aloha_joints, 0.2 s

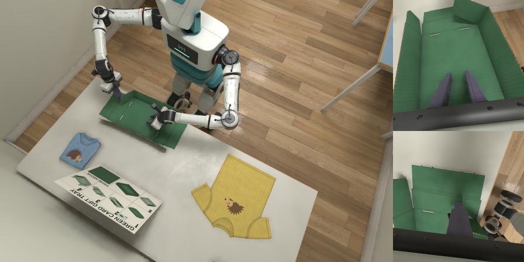R joints 96 53 -104 101 -85 71 125, 487 -232 41, 8 16 -98, -98 -19 -11, 0. L joints 76 38 -90 101 -89 47 -23, 477 3 20, 11 -61 -79, -99 -17 -1, 35. Torso joints 280. Base. Camera 748 524 1196, -30 -20 -93, -60 80 3
[1.327, 0.665, -1.577, 1.758, -1.545, 0.823, -0.407, 0.27, 1.683, 0.926, -1.809, 1.762, -1.479, 1.243, 2.180, 0.00, 0.280, 0.000, 0.000, 0.000]

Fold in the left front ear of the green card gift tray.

[1.321, 0.660, -1.585, 1.754, -1.550, 0.823, -0.406, 0.28, 1.710, 0.872, -1.812, 1.646, -1.462, 1.238, 2.120, 0.00, 0.280, 0.000, 0.000, 0.000]
